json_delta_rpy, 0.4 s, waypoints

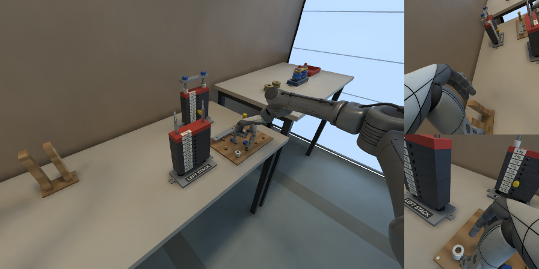R 711 -307 77, -29 29 -91, 71 71 0, 23, tips 14 23 134, 17 78 136, 7 47 80, -11 44 71. L 536 417 372, -1 0 -100, -91 42 1, 62, tips 12 -12 134, 26 -90 135, 7 -90 135, -11 -43 71. Base. Head -11 36. Camera 141 -16 571, 79 -15 -59, -19 -98 0

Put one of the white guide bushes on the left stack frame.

{"right": {"position": {"x": -3.4, "y": 2.7, "z": -4.8}, "grip": 0.17, "thumb": {"thumb_x": 1.0, "thumb_y": 4.0, "thumb_z": -1.0}, "index": {"index_x": 0.0, "index_y": -3.0, "index_z": -1.0}, "middle": {"middle_x": -0.1, "middle_y": -0.5, "middle_z": -0.3}, "ring": {"ring_x": 0.0, "ring_y": 0.0, "ring_z": 0.1}}, "left": {"position": {"x": 0.1, "y": -0.3, "z": 0.0}, "grip": 0.59, "thumb": {"thumb_x": -0.5, "thumb_y": 0.2, "thumb_z": 0.0}, "index": {"index_x": 0.0, "index_y": 0.2, "index_z": 0.0}, "middle": {"middle_x": 0.0, "middle_y": -0.7, "middle_z": -0.1}, "ring": {"ring_x": 0.0, "ring_y": 0.0, "ring_z": -0.4}}}
